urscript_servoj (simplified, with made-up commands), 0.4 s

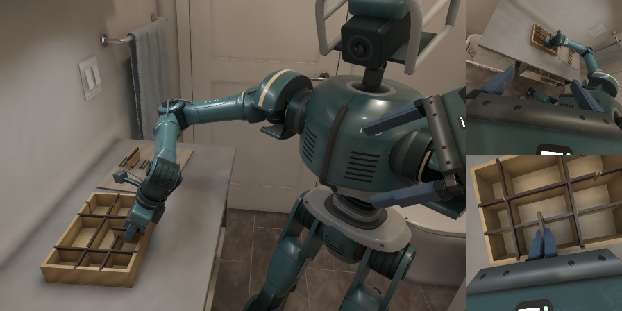R joints 64 57 -74 114 -133 95 100, 474 -319 915, 32 -35 -88, -73 -69 0, 4. L joints 74 57 -15 126 -61 89 38, 314 156 1276, 27 -76 -59, -72 -57 41, 110. Torso joints 407. Base. Camera 725 300 1502, -60 -62 -50, -73 68 3
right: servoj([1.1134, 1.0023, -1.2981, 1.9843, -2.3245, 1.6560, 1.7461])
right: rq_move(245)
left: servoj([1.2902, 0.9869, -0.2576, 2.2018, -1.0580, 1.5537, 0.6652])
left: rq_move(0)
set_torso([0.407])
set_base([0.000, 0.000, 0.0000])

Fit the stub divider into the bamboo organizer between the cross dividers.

right: servoj([1.0898, 0.9990, -1.3013, 1.9494, -2.3167, 1.6156, 1.7326])
right: rq_move(254)
left: servoj([1.2915, 0.9853, -0.2598, 2.2002, -1.0595, 1.5541, 0.6651])
set_base([0.000, 0.000, 0.0001])
